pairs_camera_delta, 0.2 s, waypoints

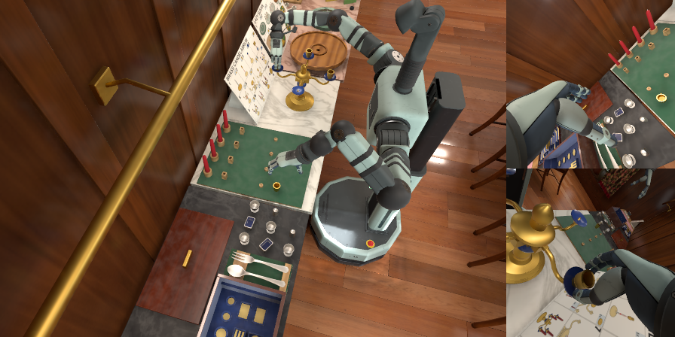R 119 -508 1693, 1 56 83, -9 83 -55, 42, tips 12 12 105, 20 67 106, 5 67 105, -9 34 55. L 111 4 1188, 2 56 83, 98 14 -12, 81, tips 13 10 103, 18 -89 104, 3 -89 105, -11 -90 102. Base. Camera 1344, -2 -56 -83

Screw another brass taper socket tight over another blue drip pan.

R: position x=+0 y=+1 z=+0 rotation rx=+0.0 ry=+0.7 rz=+0.1 grip=-8 thumb thumb_x=+0 thumb_y=+5 thumb_z=+0 index index_x=+0 index_y=-4 index_z=+0 middle middle_x=+0 middle_y=-5 middle_z=+0 ring ring_x=+0 ring_y=+0 ring_z=-1 | L: position x=+0 y=+0 z=+0 | base forward=+0 left=+0 turn_left=+0.0
